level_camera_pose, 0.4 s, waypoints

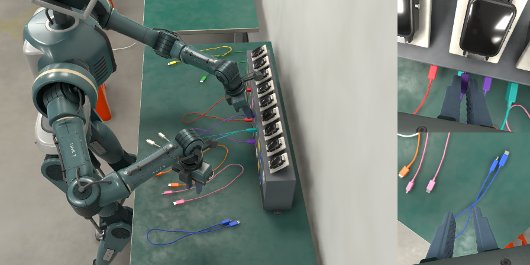R -43 1250 980, 4 100 6, 84 0 -54, 24. L 145 1303 1343, 39 92 2, 3 0 -100, 9. Base. Camera 1427, -2 72 69, 100 2 0
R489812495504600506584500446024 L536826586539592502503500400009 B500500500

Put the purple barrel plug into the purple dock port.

L537826586539592501503500400020
